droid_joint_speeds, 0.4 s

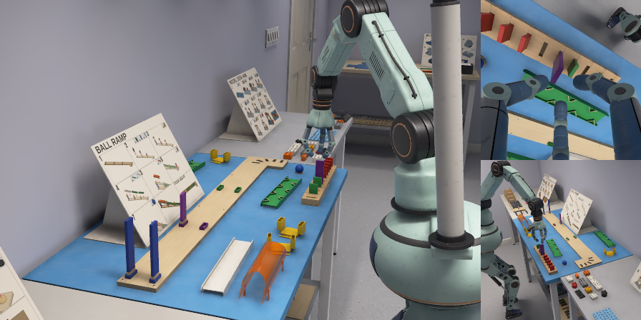R joints 56 37 91 9 48 -151, 292 -455 135, 0 1 -100, 2 100 1, 35, tips 0 -26 146, 22 13 147, -22 12 147. Torso joints 272. Base. Camera -7 1372 679, 28 -91 -30, -95 -30 2

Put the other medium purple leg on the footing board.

[0.03, 0.01, -0.02, 0.00, 0.00, -0.06, 0.76, 0.000, 0.000, 0.000, 0.000, 0.000, 0.000, 0.000, 0.000, 0.000, 0.000, 0.000, 0.000, 0.000]
